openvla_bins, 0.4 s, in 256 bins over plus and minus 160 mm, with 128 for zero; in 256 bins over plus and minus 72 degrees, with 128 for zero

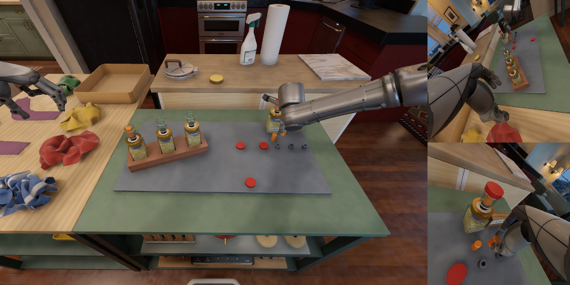R 307 -63 760, 0 69 72, 72 -50 48, 6, tips 16 34 134, 17 65 135, 7 47 74, -11 44 65. L -479 -91 495, 0 69 72, -85 39 -37, 67, tips 12 -9 134, 25 -93 136, 7 -93 135, -11 -43 71. Base. Head 0 46. Camera 599, 0 -70 -72

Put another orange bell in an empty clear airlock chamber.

128 125 126 128 128 128 0 128 129 128 128 128 128 128 128 127 128 129 127 128 128 128 128 128 128 167 128 128 128 128 128 128 128 128 128 128 128 128 128 128 128 128 128
